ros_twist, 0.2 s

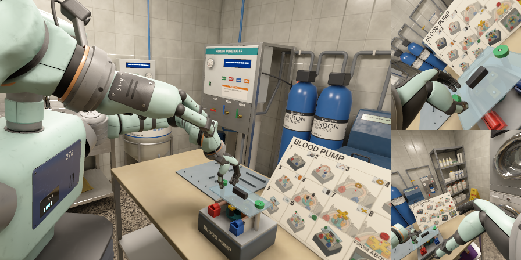R 375 -157 437, 22 80 -56, 96 -29 -4, 81, tips 13 -10 103, 18 89 104, 3 90 105. L 517 171 160, -1 1 -100, -82 -58 0, 32, tips 13 -17 104, 20 -62 105, 5 -62 105. Base. Camera 402 -474 516, 1 96 -28, 100 0 5

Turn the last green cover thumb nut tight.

right_twist: {linear: {x: -0.002, y: -0.005, z: 0.000}, angular: {x: 0.00, y: 0.00, z: 0.00}}
right_gripper: {position: 0.081}
right_thumb: {thumb_x: 0.000, thumb_y: 0.000, thumb_z: 0.000}
right_index: {index_x: 0.000, index_y: 0.000, index_z: 0.000}
right_middle: {middle_x: 0.000, middle_y: 0.000, middle_z: 0.000}
left_twist: {linear: {x: -0.037, y: 0.120, z: 0.002}, angular: {x: 0.00, y: 0.00, z: 0.00}}
left_gripper: {position: 0.031}
left_thumb: {thumb_x: 0.000, thumb_y: 0.000, thumb_z: 0.000}
left_index: {index_x: 0.000, index_y: 0.000, index_z: 0.000}
left_middle: {middle_x: 0.000, middle_y: 0.000, middle_z: 0.000}
cmd_vel: {linear: {x: 0.000, y: 0.000}, angular: {z: 0.00}}
